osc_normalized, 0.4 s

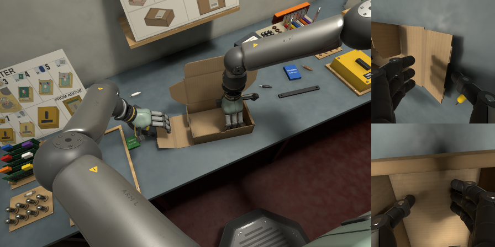R 568 -23 20, -1 0 -100, -98 21 1, 59, tips 0 -39 145, 23 37 147, 0 37 147, -23 37 146. L 621 257 49, -11 -46 -88, 18 86 -48, 61, tips 0 40 145, 23 -38 146, 0 -38 147, -23 -38 147. Base. Camera 179 243 763, 51 -11 -85, -38 -92 -11

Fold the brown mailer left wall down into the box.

[0.000, 0.000, 0.000, 0.000, 0.000, 0.000, -0.03, 0.000, 0.000, 0.000, 0.000, 0.000, 0.000, 0.000, 0.000, 0.000, 0.000, 0.000, 0.000, -0.045, -0.210, -0.026, -0.377, 0.082, -0.003, 0.04, 0.000, 0.000, 0.000, 0.000, 0.000, 0.000, 0.000, 0.000, 0.000, 0.000, 0.000, 0.000, 0.000, 0.000, 0.000]
